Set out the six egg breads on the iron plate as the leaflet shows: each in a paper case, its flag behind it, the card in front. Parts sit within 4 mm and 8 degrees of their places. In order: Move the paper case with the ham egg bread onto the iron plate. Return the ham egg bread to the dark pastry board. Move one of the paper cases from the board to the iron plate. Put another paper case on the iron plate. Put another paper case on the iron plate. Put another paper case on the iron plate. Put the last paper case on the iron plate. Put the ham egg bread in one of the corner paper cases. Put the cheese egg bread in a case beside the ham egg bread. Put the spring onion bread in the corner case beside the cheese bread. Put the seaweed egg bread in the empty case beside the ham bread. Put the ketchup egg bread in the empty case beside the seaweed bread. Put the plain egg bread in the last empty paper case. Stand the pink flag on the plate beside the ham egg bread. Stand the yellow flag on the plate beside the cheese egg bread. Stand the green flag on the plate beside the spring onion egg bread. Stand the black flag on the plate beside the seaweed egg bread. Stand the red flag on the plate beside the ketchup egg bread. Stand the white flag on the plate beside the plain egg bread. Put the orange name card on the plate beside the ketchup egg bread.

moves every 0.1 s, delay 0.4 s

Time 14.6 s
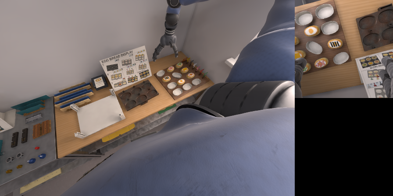C561 R536637420500600500402500482152t500408677i515590678m485590678e627511375 E469560

R499542514501486500500t500506500i500489500m500489500
R499546516501485501500t500506500i500489500m500489500e482515514
R500549517501485501500t500507500i500496500m500496500e479516515
R500548517501485501500t500507500i500496500m500496500e479520515
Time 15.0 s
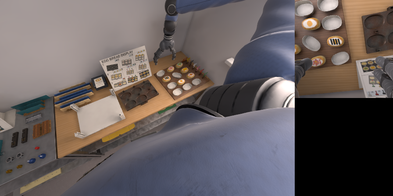C561 R536650425500600499405500469131t500422677i515576679m485576679e624521379 E469560

R500546516502485501500t500503500i500499500m500499500e479521514
R500541514502487501500t500503501i500493500m500493500e481519512
R500531510502490501500t500502500i500498500m500498500e491523507
R500518506501494501500t500501500e498521503
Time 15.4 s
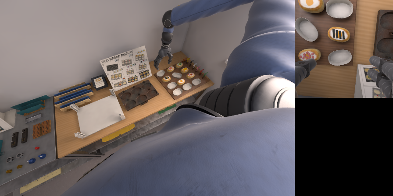C561 R536671432501600499414500448111t500430677i515563678m485563678e615527386 E469560

R501507502501497500500t500509500i500495500m500495500e501514501
Rt500500499i500501500m500501500e499506501
Rt500501499
hold
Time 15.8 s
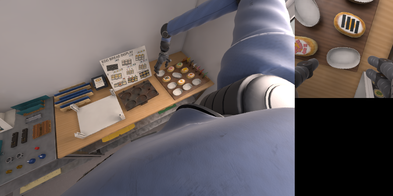C561 R536689438500600499426500433102t500435677i515559678m485559678e608535390 E469560

hold
hold
R499497498
hold
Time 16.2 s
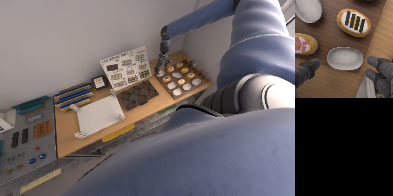C561 R536692439500600500428500431099t500438677i515559678m485559678e608538391 E469560

R499497498
hold
hold
R499510498e500515501
R499521497e502527501
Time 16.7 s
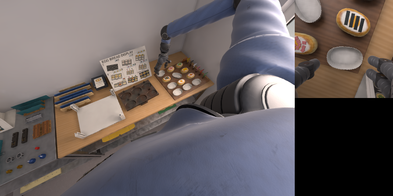C561 R536691439500600500428500431100t500438676i515560678m485560678e608538391 E469560

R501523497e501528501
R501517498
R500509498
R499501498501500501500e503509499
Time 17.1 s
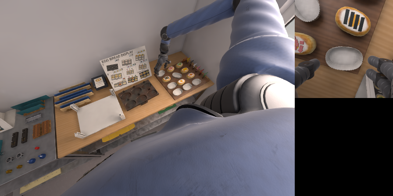C561 R535694439500600500428500431100t500438676i515560678m485560678e608539391 E469560

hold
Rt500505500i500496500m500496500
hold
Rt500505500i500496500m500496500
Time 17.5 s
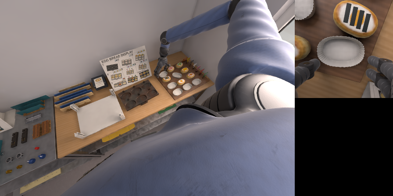C561 R535701439500600500428500431100t500438676i515560678m485560678e608547391 E469560

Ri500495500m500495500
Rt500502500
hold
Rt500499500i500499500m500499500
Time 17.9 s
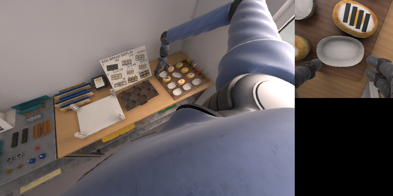C561 R535701439500600500428500431093t500442676i515557678m485557678e609549391 E469560

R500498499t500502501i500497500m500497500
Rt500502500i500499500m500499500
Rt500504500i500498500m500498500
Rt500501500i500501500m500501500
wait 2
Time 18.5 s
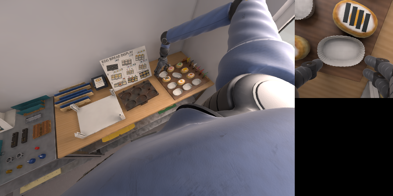C561 R536701439500600500428500431086t500444677i515553678m485553678e609549391 E469560

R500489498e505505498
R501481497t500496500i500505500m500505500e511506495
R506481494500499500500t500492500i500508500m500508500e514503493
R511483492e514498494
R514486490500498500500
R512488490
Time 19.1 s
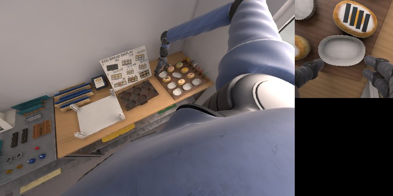C561 R536699439500600500428500431085t500445677i515553678m485553678e611549390 E469560

R508492493
hold
hold
hold
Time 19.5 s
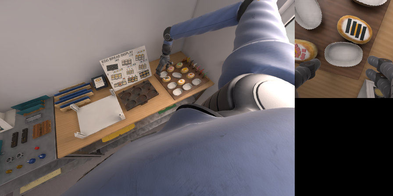C561 R540693436499600500429500429099t500438677i515560678m485560678e618548386 E469560

R499507498
R498515497
R498517497e496519502
R499516497
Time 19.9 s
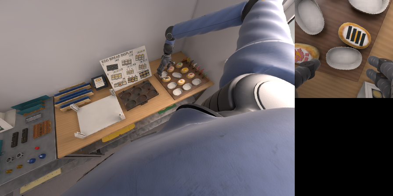C561 R542691435499600500430500429100t500438677i515560678m485560678e621547384 E469560

R501513498
R499507499500499500500
R499502498
hold
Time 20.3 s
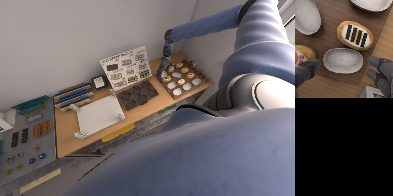C561 R541697434500600500430500429100t500438677i515560678m485560678e619551385 E469560

Rt500507500i500496500m500496500
hold
Ri500496500m500496500
Rt500498500i500495500m500495500
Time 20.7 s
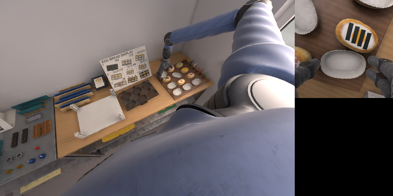C561 R541701434500600500430500428100t500438677i515560678m485560678e618554386 E469560

Rt500499500i500499500m500499500
Rt500502500i500498500m500498500
Rt500504500i500498500m500498500
hold
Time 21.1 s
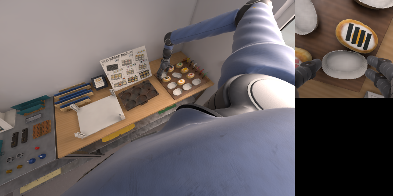C561 R541701434500600500430500428093t500442677i515558678m485558678e618554386 E469560

Rt500504500
hold
hold
hold
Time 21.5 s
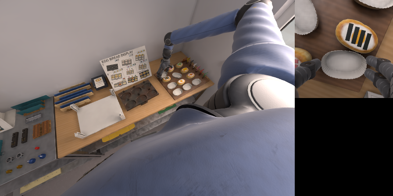C561 R541701434500600500430500428093t500441677i515556678m485556678e619554386 E469560

R499487499
R499475498
R495472495500501500500
R490475492
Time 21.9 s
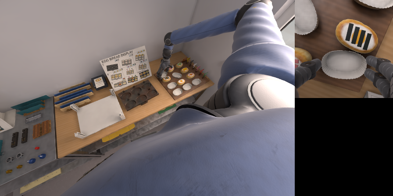C561 R541701434500600500430500428092t500441677i515556678m485556678e618554386 E469560

R482483487500501499500
R474489482500502500500
R465494476500503500500
R458496471500503500500e475499514
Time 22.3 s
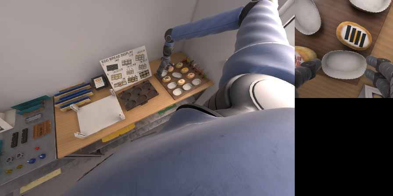C561 R541694433500600500430500429092t500441677i515556678m485556678e621551384 E469560

R455498469499503500500e470498516
R455498468499503500500
R456500467500503500500
R456500468500503500500
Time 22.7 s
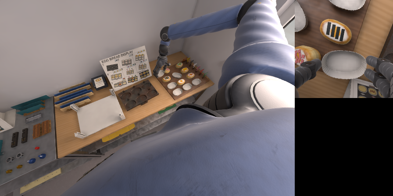C561 R530689426500600500428500431092t500441677i515556678m485556678e617551386 E469560

R456500469500503500500e464506514
R454500468500503500500e461504514
R454500468500503500500e459505513
R455500468499503500500
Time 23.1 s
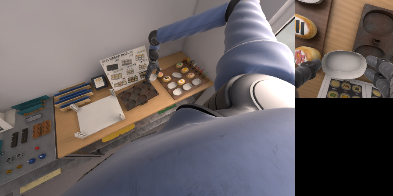C561 R510689412500600500424500435092t500441677i515556678m485556678e604551393 E469560

R456500468500503500500
R457501469500503500500e457510508
R455502468500503501500e455508507
R455504468500504501500
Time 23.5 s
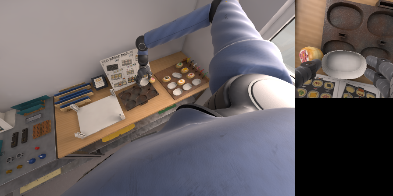C561 R491690399500600500421500438092t500442677i515556678m485556678e587553399 E469560

R457504469500503500500
R460504471500503500500
R468503477e466508500
R478501484500501501500
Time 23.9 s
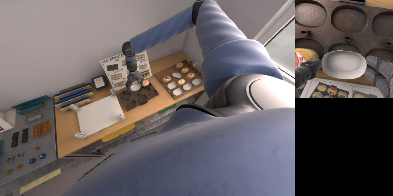C561 R472691385500600500418500442092t500441677i515556678m485556678e567557403 E469560

R489500492500501500500
hold
hold
hold
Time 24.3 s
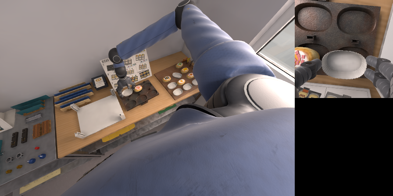C561 R455693373500600500416500446092t500442677i515556678m485556678e548561404 E469560

hold
R499498498
hold
R500499498
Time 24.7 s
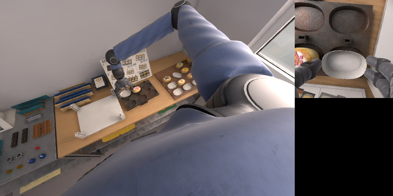C561 R452693372500600500415500447092t500442677i515556678m485556678e545562404 E469560

R499505498500499500500
R497512498500498500500
R497514498
R498513498
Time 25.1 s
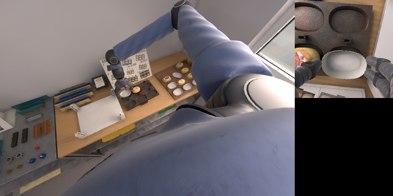C561 R452693372500600500415500447092t500442677i515556678m485556678e545562404 E469560

R500510498
R500508498
R500504499t500502500i500499500m500499500
Rt500499500i500502500m500502500
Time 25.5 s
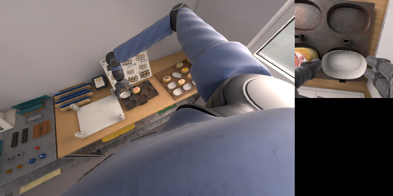C561 R451698371500600499416500445092t500442677i515556678m485556678e543565403 E469560

Rt500497500i500504500m500504500
Ri500504500m500504500
Rt500496500
hold
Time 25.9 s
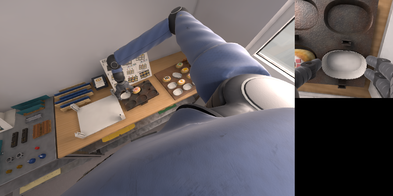C561 R451702371500600500416500445092t500442677i515556678m485556678e543568403 E469560

Rt500497500
hold
hold
hold
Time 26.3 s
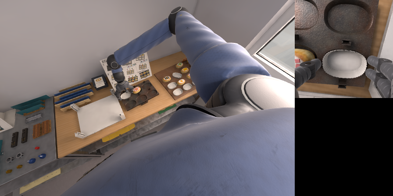C561 R451702371500600500416500445098t500440677i515560678m485560678e543568403 E469560

hold
hold
R500500499
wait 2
R500499498
hold
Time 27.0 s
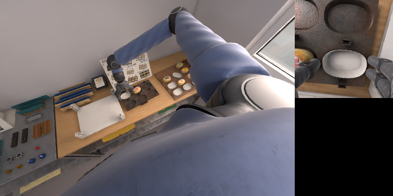C561 R451702371500600500416500445100t500438677i515560678m485560678e543568403 E469560

hold
hold
Rt500499500
R500498499
R499494499
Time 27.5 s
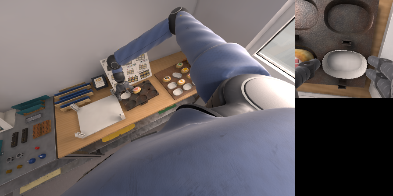C561 R452702371500600500416500445100t500438677i515560678m485560678e543568403 E469560

R499489498e500492501
R499487498t500500499
R499487498
R500491498
R500496499
Rt500500501
